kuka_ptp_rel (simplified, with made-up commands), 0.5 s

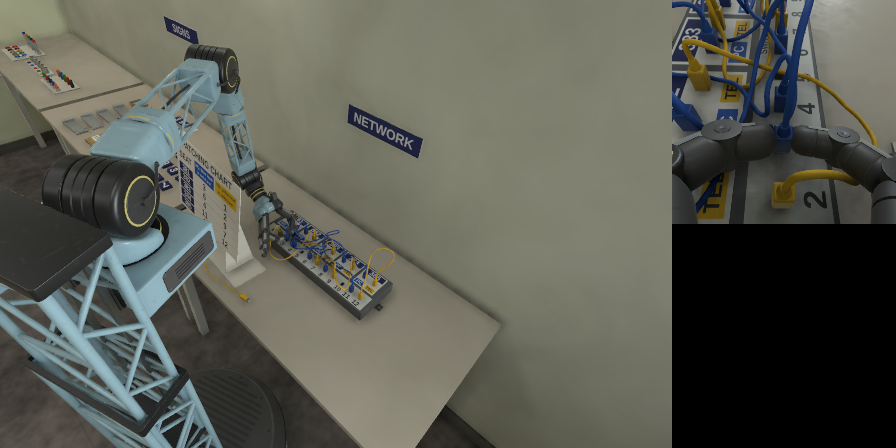R joints -16 81 0 89 -49 67 -99, 576 -55 67, -32 -81 -50, -93 37 0, 8, tips 0 -17 156, 30 107 171, 0 14 159, -30 101 174. Torso joints 772. Base. Camera -250 -558 1050, 68 26 -69, 41 -91 6

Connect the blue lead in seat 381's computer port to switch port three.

PTP_REL {A1 0.00, A2 0.15, A3 -0.02, A4 -0.07, A5 -0.02, A6 -0.07, A7 0.05}
GRIP(0.0)
SET_thumb({thumb_x 0.0, thumb_y -1.2, thumb_z 0.9})
SET_index({index_x 0.0, index_y 2.1, index_z -1.4})
SET_middle({middle_x 0.0, middle_y 1.3, middle_z 1.2})
SET_ring({ring_x 0.0, ring_y 1.8, ring_z -0.9})
